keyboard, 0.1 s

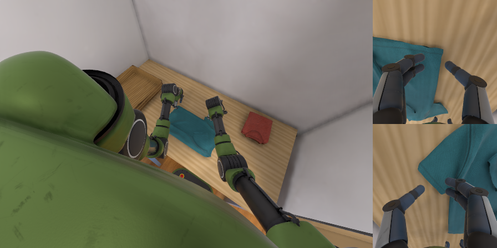R 191 798 476, 0 100 0, -55 0 -83, 40, tips 0 -29 145, 12 28 146, -12 28 146. L -61 798 578, 0 100 0, 56 0 83, 40, tips 0 29 145, 12 -28 147, -12 -28 147. Base. Camera 855, 0 89 45, 100 0 0

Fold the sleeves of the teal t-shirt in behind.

R> d1 f5 w1 L> f5 w1
